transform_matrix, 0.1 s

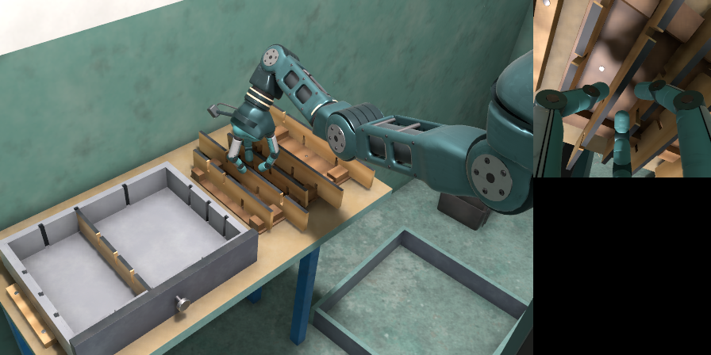R 520 -347 71, 0 0 -100, -55 -84 0, 33, tips 0 -25 152, 22 12 153, -21 12 152. Base. Camera 273 624 895, 16 -74 -65, -97 -25 5
matrix: 0.836 -0.549 -0.004 0.520 -0.549 -0.836 0.005 -0.347 -0.006 -0.002 -1.000 0.071; gripper: 0.033; thumb: 0.000 -0.025 0.152; index: 0.022 0.012 0.153; middle: -0.021 0.012 0.152
base: 0.000 0.000 0.000

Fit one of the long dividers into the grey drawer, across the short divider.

matrix: 0.836 -0.549 -0.003 0.520 -0.549 -0.836 0.003 -0.346 -0.004 -0.001 -1.000 0.054; gripper: 0.026; thumb: 0.000 -0.021 0.152; index: 0.018 0.010 0.153; middle: -0.017 0.010 0.152
